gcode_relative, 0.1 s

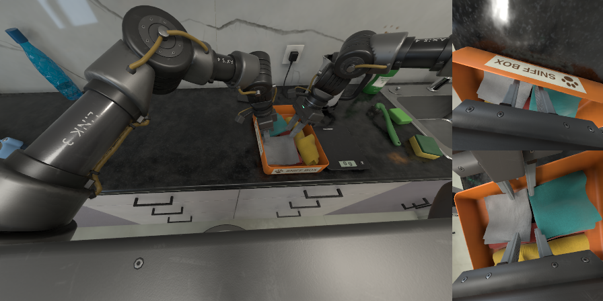R 504 -281 70, -11 29 -95, 99 2 -11, 30. L 504 -187 46, -11 -29 -95, 99 -2 -11, 32. Base. Head -3 56. Camera 121 -4 521, 56 -3 -83, -5 -100 0

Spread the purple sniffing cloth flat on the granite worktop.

T1 G91 G1 X1.6 Y-0.4 Z3.7 A0.0 B-0.5 C0.0 S34.1
T2 G91 G1 X1.5 Y0.5 Z3.7 A0.0 B-0.5 C0.3 S31.7
